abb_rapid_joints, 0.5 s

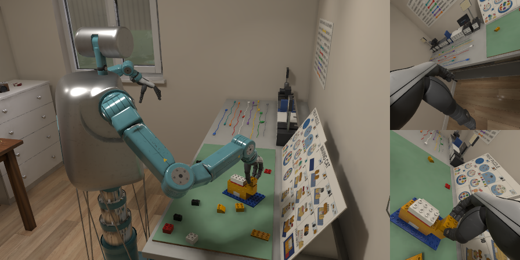R joints 27 47 -18 93 57 -64 -6, 519 -350 121, -1 3 -100, 94 35 1, 26, tips 16 25 124, 23 66 125, 7 66 124. L joints -52 69 67 130 73 -69 22, 350 446 276, 0 0 -100, -100 0 0, 96, tips 15 12 123, 21 -106 124, 4 -106 125. Torso joints 383. Base. Camera -121 -1202 781, 38 84 -39, 90 -43 -3
T_ROB_R: MoveAbsJ [27.3,47.2,-18.2,93.0,56.6,-64.2,-5.7], vmax, fine, tool0;
T_ROB_R: g_MoveTo 25.8;
T_ROB_R: Set_thumb [16.0,25.3,124.2];
T_ROB_R: Set_index [23.3,65.9,125.5];
T_ROB_R: Set_middle [6.5,66.3,124.5];
T_ROB_L: MoveAbsJ [-51.9,68.7,66.5,130.1,73.3,-69.4,21.7], vmax, fine, tool0;
T_ROB_L: g_MoveTo 96.0;
T_ROB_L: Set_thumb [15.1,12.0,123.1];
T_ROB_L: Set_index [21.2,-105.6,124.2];
T_ROB_L: Set_middle [4.1,-106.2,125.3];
Set_torso [382.9];
Set_base [0.0,0.0,0.0];

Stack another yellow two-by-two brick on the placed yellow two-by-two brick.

T_ROB_R: MoveAbsJ [26.9,46.6,-18.6,91.6,56.3,-62.9,-6.7], vmax, fine, tool0;
T_ROB_R: g_MoveTo 10.8;
T_ROB_R: Set_thumb [18.6,51.4,115.0];
T_ROB_R: Set_index [22.2,51.7,121.3];
T_ROB_R: Set_middle [5.5,56.3,120.4];
T_ROB_L: MoveAbsJ [-51.9,68.9,66.4,130.1,73.2,-69.3,21.8], vmax, fine, tool0;
Set_base [-0.1,0.0,0.0];
